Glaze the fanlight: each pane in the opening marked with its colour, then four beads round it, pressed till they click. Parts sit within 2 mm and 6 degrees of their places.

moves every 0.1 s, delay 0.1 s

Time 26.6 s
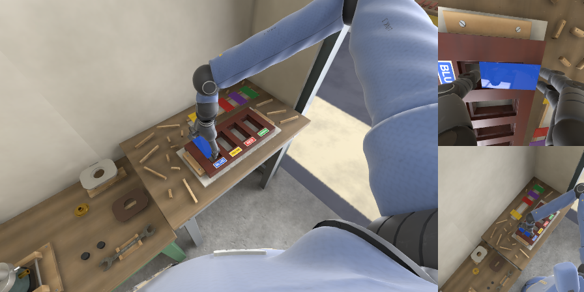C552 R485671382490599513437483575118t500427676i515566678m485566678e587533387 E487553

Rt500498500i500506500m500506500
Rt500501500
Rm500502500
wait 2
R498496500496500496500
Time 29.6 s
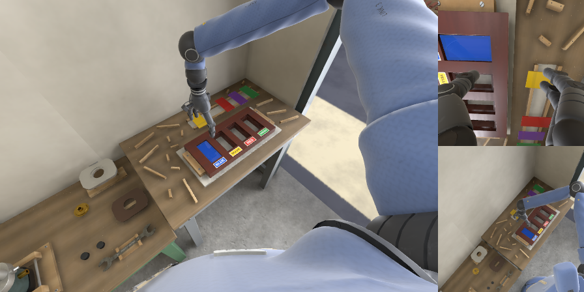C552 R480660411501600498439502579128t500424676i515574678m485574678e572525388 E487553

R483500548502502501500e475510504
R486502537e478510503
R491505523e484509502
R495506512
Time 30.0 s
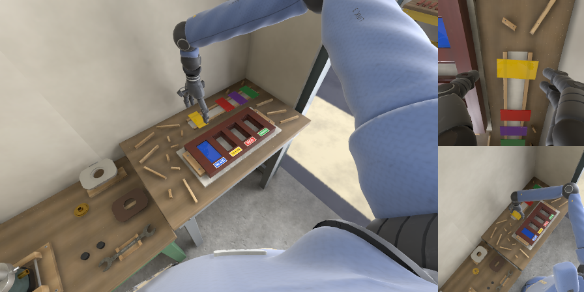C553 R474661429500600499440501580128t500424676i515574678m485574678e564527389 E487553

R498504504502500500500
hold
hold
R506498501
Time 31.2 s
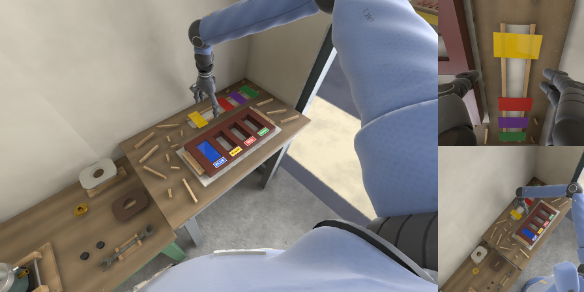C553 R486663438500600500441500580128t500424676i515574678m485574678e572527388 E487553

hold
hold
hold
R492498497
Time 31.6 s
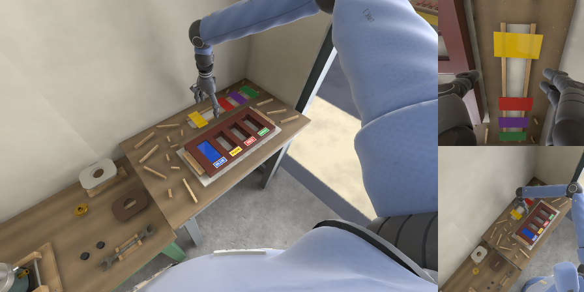C553 R486663437500600500441500580128t500424676i515574678m485574678e572527388 E487553

R483498493
R473499489
R468500487
R474500489e479504502
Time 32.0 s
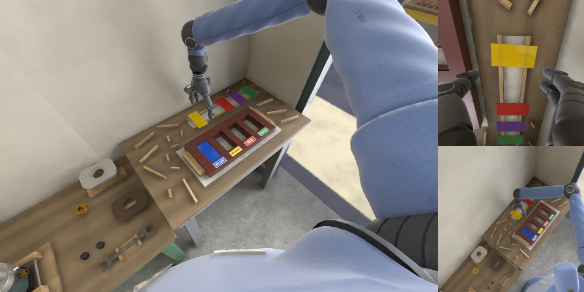C553 R478663435500600500440500580128t500424676i515574678m485574678e568528389 E487553

R483499493e485501501
R492497497
hold
hold
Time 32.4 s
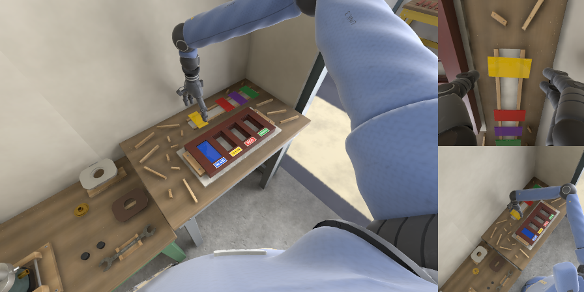C552 R472663432500600500441500580128t500424676i515574678m485574678e562529389 E487553

hold
R500506498500499500500
R500514497
R500521497
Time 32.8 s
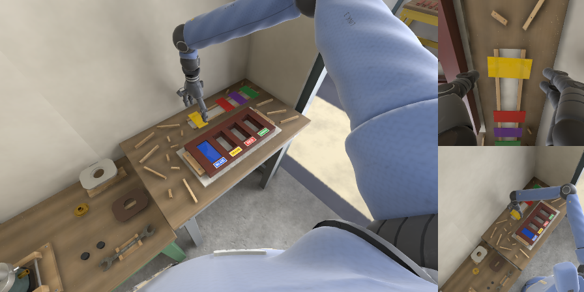C552 R472665432500600500440500580128t500424676i515574678m485574678e561530389 E487553

R500523498
R500522498
R500517498e495512501
R500511498
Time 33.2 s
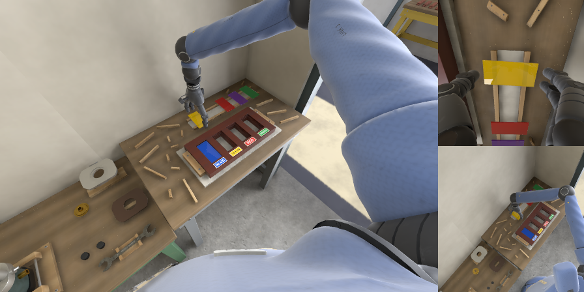C553 R473675432500600500440500580128t500424676i515574678m485574678e560536390 E487553

R499505499
R499501499
hold
hold
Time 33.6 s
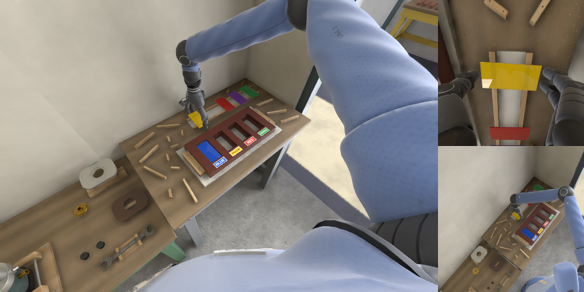C553 R473677432500600500440500580128t500424676i515574678m485574678e559538390 E487553

Rt500506500i500496500m500496500
Rt500507500i500489500m500489500
hold
Ri500495500m500495500
Rt500499500i500500501m500500501
Rt500503502i500498501m500498501
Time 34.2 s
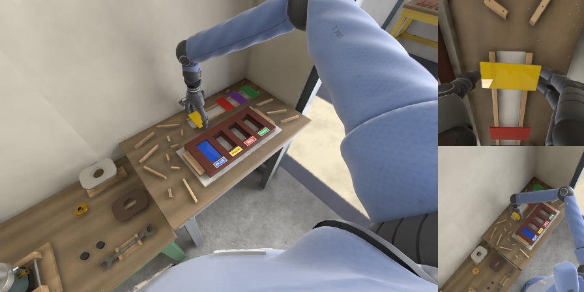C553 R473677432500600500440500580116t500428676i515567678m485566678e560538390 E487553

Rt500506502i500495501m500495501
Ri500494500
R499498499t500507500i500493500m500493500
R500493499
R500485498t500507500
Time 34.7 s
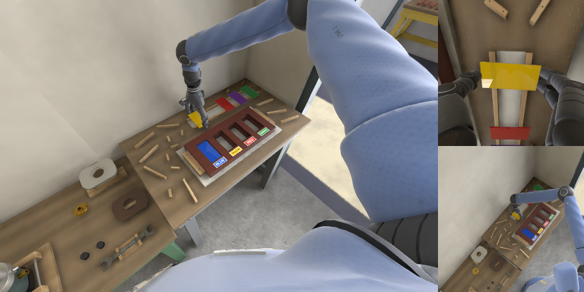C552 R473677432500600500440500580114t500429677i515566678m485566678e559538390 E487553

R500474498t500508501
R501467495
R509467487501499501500e519480497
R517473477502499502500e534479495
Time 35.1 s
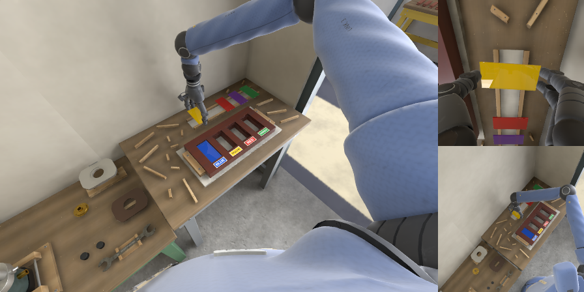C553 R473668431500600501440499580114t500429677i515565678m485565678e563532389 E487553

R528481466504499503500e547486493
R535489456505498504500e558492490
R538494452505498504500e560497488
R537497453504498504500e556502487
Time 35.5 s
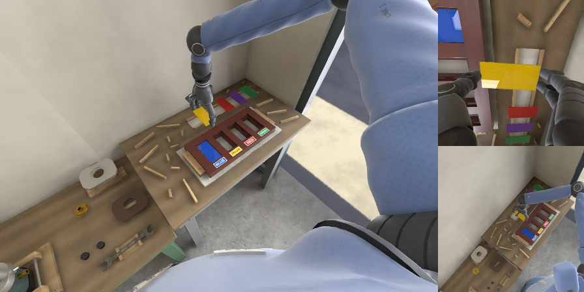C552 R486660416494599508438490578114t500429677i515565678m485565678e589524385 E487553

R533499458503498504500e550503486
R527500465503498503500e541503487
R519504474e526506492
R512508483500500500500e515508496
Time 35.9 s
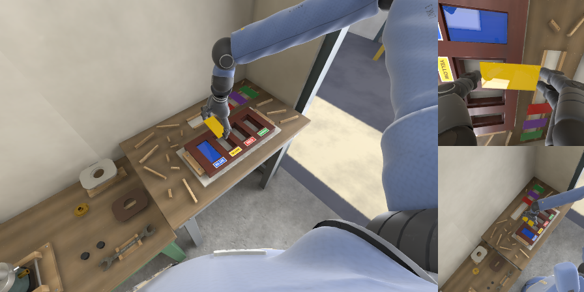C552 R499660401489598514437482575114t500429677i515565678m485565678e604525381 E487553

R505510492500500500500
R501509497
R500504499
hold
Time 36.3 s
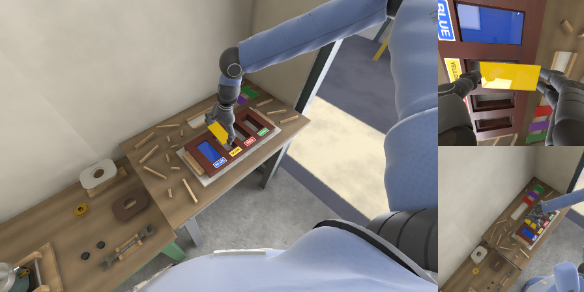C552 R502664397488598514437482575114t500429677i515565678m485565678e607528380 E487553

hold
hold
R498501500497499503500
R497504500494498505500
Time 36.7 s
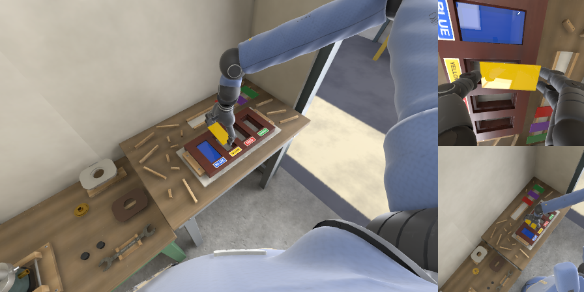C552 R502665396488598513437482575114t500429677i515565678m485565678e609529380 E487553

R499507500494498506500
R500506500496499505500
R501504500498500503500
R500502499
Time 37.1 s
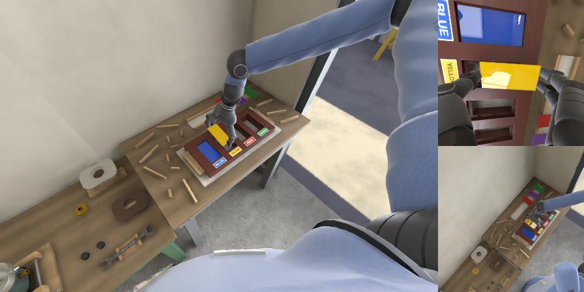C552 R502668397481598506436483575114t500429677i515565678m485565678e614533378 E487553

R500502499502501497500
R499503498505501494500
R497503497506501494500e478494508
R497502497505501495500
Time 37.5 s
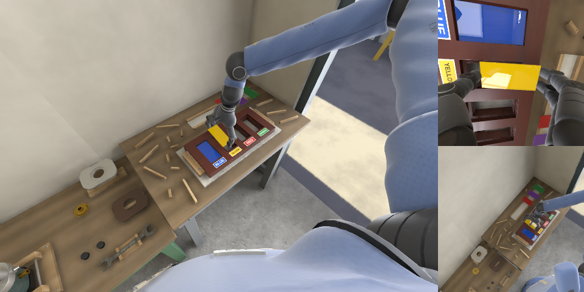C552 R502669397484598509436483575114t500429677i515565678m485565678e611533379 E487553

R499500498503501496500
R500499499
hold
hold
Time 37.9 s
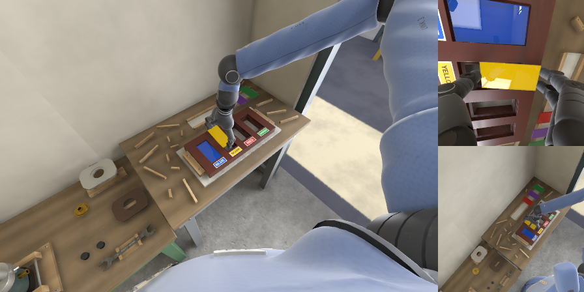C552 R502670397489599513436483575114t500429677i515565678m485565678e605531381 E487553

Rt500506500i500496500m500496500
Rt500502500i500499500m500499500
Rt500499500i500501500m500501500
Rt500498500i500502500m500502500
Rt500497500i500503500m500503500
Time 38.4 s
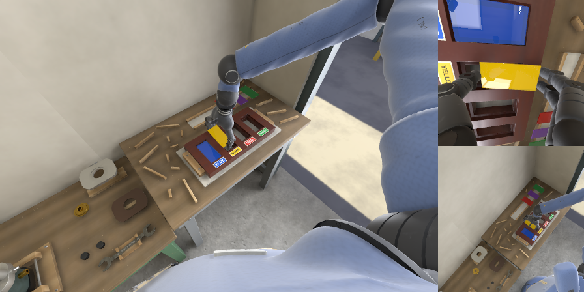C552 R502670397489599513436483575116t500427676i515566678m485566678e605531381 E487553

Rt500496500i500505500m500505500
Rt500498500i500505500m500505500
Rm500504500
Rt500501500i500502500
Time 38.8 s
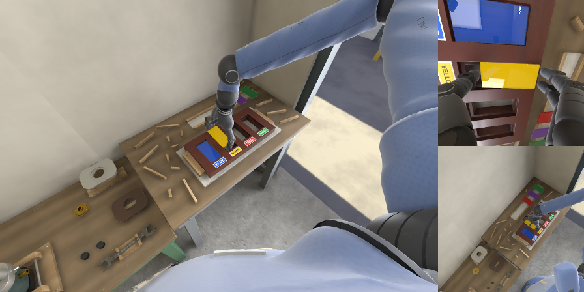C552 R502670397489599513436483575124t500424676i515571678m485571678e605531381 E487553

Rt500501500
R499498499499500499500t500501500
R499496500495500496500
R498492501491500493500
R499490499490500492500
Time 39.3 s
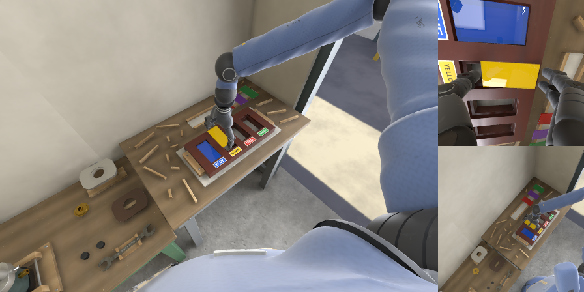C552 R502669397493599508436489576124t500426676i515572678m485572678e602530382 E487553

R501491496490500492500
R507494491494500494500
R511498486
R513499483
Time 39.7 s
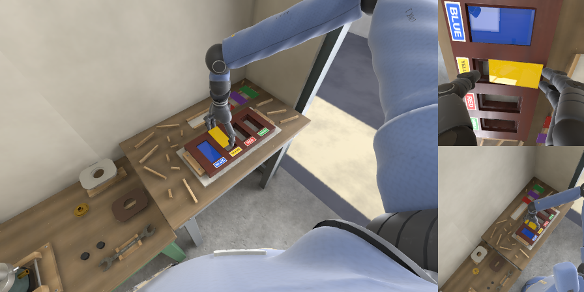C552 R505667394502600497436504576124t500426676i515572678m485572678e597527383 E487553

R512499482e514499496
R510499486
R507499489
R504498492499500500500
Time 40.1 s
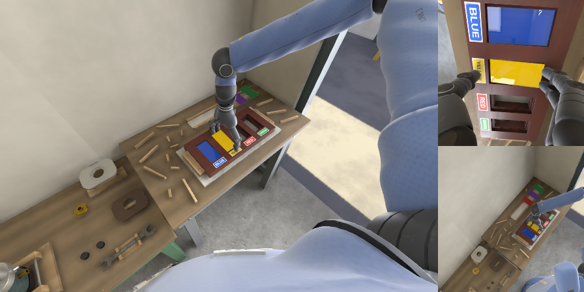C552 R509667388502600498436503576124t500426676i515572678m485572678e600526382 E487553

R503498494
hold
R500499498
hold
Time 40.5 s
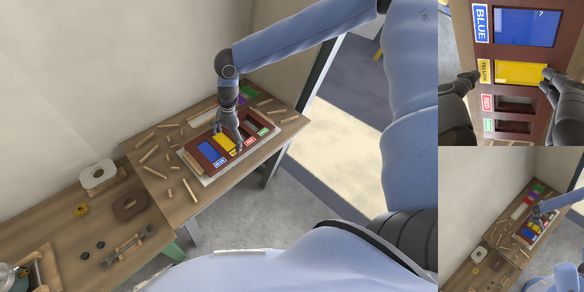C552 R511667386502600497436504576124t500426676i515572678m485572678e602527382 E487553

hold
R499492502t500498500i500502500m500502500
R499486507
R499485522e501490498
R499487538e496492500
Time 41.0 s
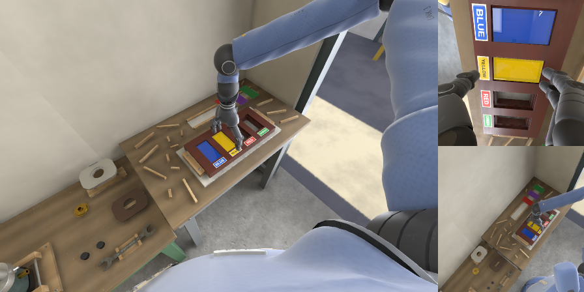C552 R510662391502600497436504576127t500424676i515574678m485574678e602524381 E487553

R498491552501500500500e494498502
R497495561e490501504
R497498564502501501500e484505506
R498499564e483504506
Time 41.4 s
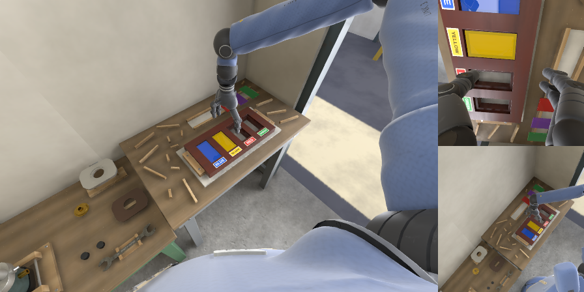C552 R510661413502600497436504577128t500424676i515574678m485574678e599523382 E487553

R499499563502501501500e479506507
R498498563e475508508
R498498562503501500500e471510509
R497499559e468512509
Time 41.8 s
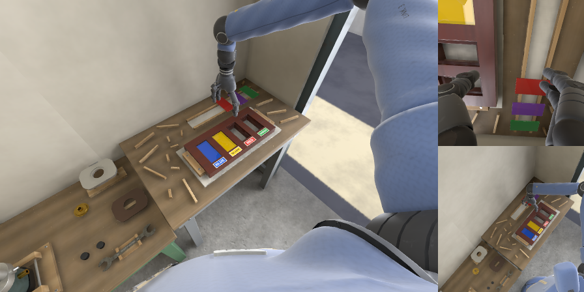C553 R509661444500600498437502578128t500424676i515574678m485574678e587525386 E487553

R497501549e471511507
R498503538502500501500e476513506
R499505523
R500506511
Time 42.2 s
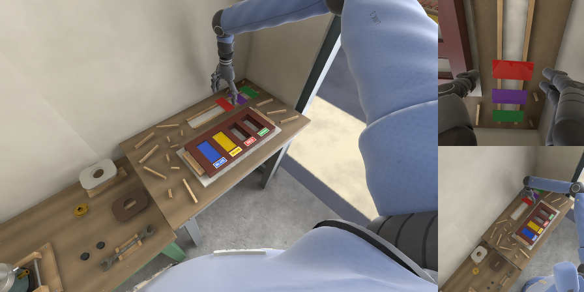C553 R509662461499600499437501578128t500424676i515574678m485574678e578528387 E487553

R500503503
R499500500
hold
hold
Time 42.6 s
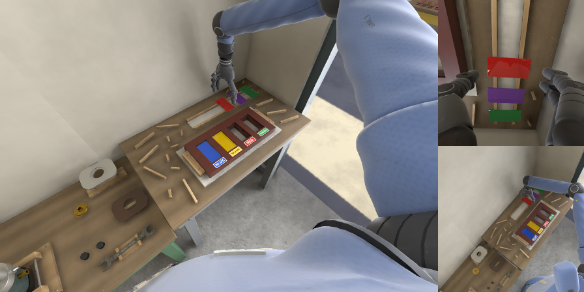C553 R508663463499600500437500578128t500424676i515574678m485574678e576530388 E487553

R500506497e499514502
R501513496e500524503
R501520497e498526503
R500523497
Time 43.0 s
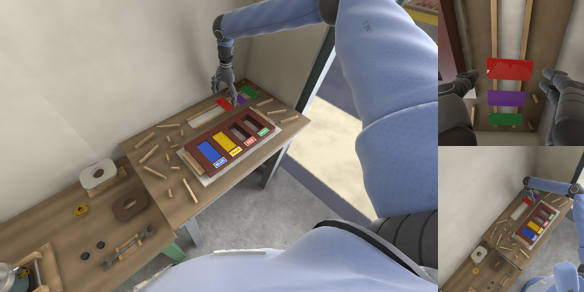C553 R509668463500600500437500578128t500424676i515574678m485574678e577534388 E487553

R499521498
R499517498
R500510499
R500505498
